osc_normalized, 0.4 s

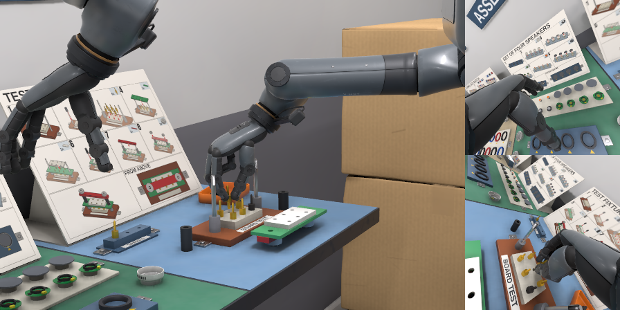R 480 -458 66, 6 3 -100, 93 37 7, 2, tips 17 38 123, 24 57 124, 6 56 125, -14 43 56. L 606 -30 216, 0 0 -100, -100 1 0, 96, tips 17 13 122, 29 -106 123, 6 -107 125, -18 -107 121. Camera 181 862 419, 21 -96 -20, -98 -21 -3

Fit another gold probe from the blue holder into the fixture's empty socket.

[-0.002, -0.002, -0.020, 0.000, 0.000, 0.000, 1.00, -0.005, 0.010, -0.008, 0.000, -0.009, -0.003, 0.000, -0.002, -0.007, 0.000, 0.000, 0.000, 0.000, -0.001, 0.000, 0.000, 0.000, 0.000, -1.00, 0.000, 0.000, 0.000, 0.000, 0.000, 0.000, 0.000, 0.000, 0.000, 0.000, 0.000, 0.000]
